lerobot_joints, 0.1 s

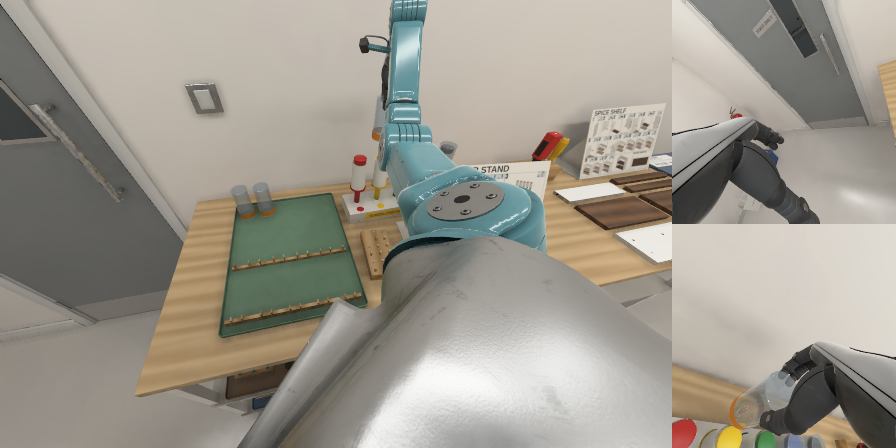R joints 62 56 28 65 -6 -101 4, 339 -774 394, 0 -1 -100, 38 -93 0, 50, tips 15 13 125, 22 79 125, 4 78 125. L joints 104 56 -50 98 78 -109 35, 458 334 529, 0 0 -100, -100 0 0, 96, tips 15 12 123, 21 -106 124, 4 -106 125. Torso joints 421. Base. Head -58 46. Camera 78 -69 619, 37 -59 -72, -85 -53 0
{"right_j1.pos": 61.9, "right_j2.pos": 56.2, "right_j3.pos": 27.8, "right_j4.pos": 64.6, "right_j5.pos": -5.6, "right_j6.pos": -100.7, "right_j7.pos": 4.0, "right_grip.pos": 52, "right_thumb_x.pos": 15.5, "right_thumb_y.pos": 13.3, "right_thumb_z.pos": 124.6, "right_index_x.pos": 21.7, "right_index_y.pos": 78.6, "right_index_z.pos": 125.2, "right_middle_x.pos": 4.0, "right_middle_y.pos": 77.7, "right_middle_z.pos": 125.3, "left_j1.pos": 104.1, "left_j2.pos": 56.1, "left_j3.pos": -50.2, "left_j4.pos": 98.0, "left_j5.pos": 77.8, "left_j6.pos": -109.1, "left_j7.pos": 35.0, "left_grip.pos": 100, "left_thumb_x.pos": 15.1, "left_thumb_y.pos": 12.0, "left_thumb_z.pos": 123.1, "left_index_x.pos": 21.2, "left_index_y.pos": -105.7, "left_index_z.pos": 124.2, "left_middle_x.pos": 4.1, "left_middle_y.pos": -106.2, "left_middle_z.pos": 125.3, "t1.pos": 421.0, "forward.pos": 0.0, "left.pos": 0.0, "turn_left.pos": 0.0, "pan.pos": -58.1, "tilt.pos": 45.8}

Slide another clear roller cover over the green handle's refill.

{"right_j1.pos": 56.3, "right_j2.pos": 59.8, "right_j3.pos": 34.8, "right_j4.pos": 66.8, "right_j5.pos": -5.6, "right_j6.pos": -102.1, "right_j7.pos": 2.1, "right_grip.pos": 36, "right_thumb_x.pos": 17.2, "right_thumb_y.pos": 41.4, "right_thumb_z.pos": 118.7, "right_index_x.pos": 20.6, "right_index_y.pos": 61.3, "right_index_z.pos": 122.2, "right_middle_x.pos": 4.6, "right_middle_y.pos": 67.6, "right_middle_z.pos": 122.6, "left_j1.pos": 104.1, "left_j2.pos": 56.0, "left_j3.pos": -50.2, "left_j4.pos": 98.0, "left_j5.pos": 77.8, "left_j6.pos": -109.1, "left_j7.pos": 35.0, "left_grip.pos": 100, "left_thumb_x.pos": 15.1, "left_thumb_y.pos": 12.0, "left_thumb_z.pos": 123.1, "left_index_x.pos": 21.2, "left_index_y.pos": -105.7, "left_index_z.pos": 124.2, "left_middle_x.pos": 4.1, "left_middle_y.pos": -106.2, "left_middle_z.pos": 125.3, "t1.pos": 421.0, "forward.pos": -0.2, "left.pos": -0.2, "turn_left.pos": 0.0, "pan.pos": -58.1, "tilt.pos": 45.8}
